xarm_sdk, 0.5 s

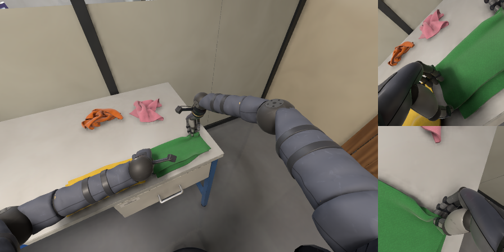R 663 -125 827, -38 -1 -92, 90 21 -37, 2, tips 17 40 124, 24 58 126, 4 57 126, -12 51 122, -27 53 110. L 510 93 825, 9 1 -100, -98 -16 -9, 55, tips 15 -11 124, 21 -82 125, 4 -82 126, -13 -82 122, -28 -84 109. Base. Head -10 45. Camera 130 -14 1428, 70 -12 -71, -17 -98 0
right.set_servo_cartesian([663.4, -125.4, 826.8, -158.1, -4.4, 101.5])
right.set_gripper_position(22)
right.move_thumb(17.3, 40.2, 124.1)
right.move_index(24.3, 58.0, 126.0)
right.move_middle(3.7, 57.4, 125.7)
right.move_ring(-12.4, 50.9, 121.8)
right.move_little(-27.3, 53.0, 109.6)
left.set_servo_cartesian([510.2, 93.1, 825.3, -174.8, -0.1, -80.9])
left.set_gripper_position(491)
left.move_thumb(14.7, -11.4, 124.4)
left.move_index(21.1, -81.8, 125.5)
left.move_middle(3.7, -82.0, 125.6)
left.move_ring(-12.8, -82.4, 122.0)
left.move_little(-27.8, -84.3, 109.3)
base.move(0.0, 0.0, 0.0)
head.move(-10.0, 45.0)

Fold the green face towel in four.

right.set_servo_cartesian([663.4, -125.5, 826.8, -158.0, -4.4, 101.6])
right.set_gripper_position(0)
right.move_thumb(19.5, 71.0, 108.7)
right.move_index(19.6, 39.9, 118.2)
right.move_middle(4.6, 48.6, 121.4)
right.move_ring(-12.4, 50.8, 121.8)
right.move_little(-27.2, 53.0, 109.6)
left.set_servo_cartesian([515.4, 95.3, 815.9, -174.6, -0.1, -80.9])
left.set_gripper_position(437)
left.move_thumb(15.5, -16.7, 124.3)
left.move_index(21.1, -79.8, 125.5)
left.move_middle(3.7, -80.0, 125.6)
left.move_ring(-12.8, -75.9, 122.0)
left.move_little(-27.8, -78.5, 109.4)
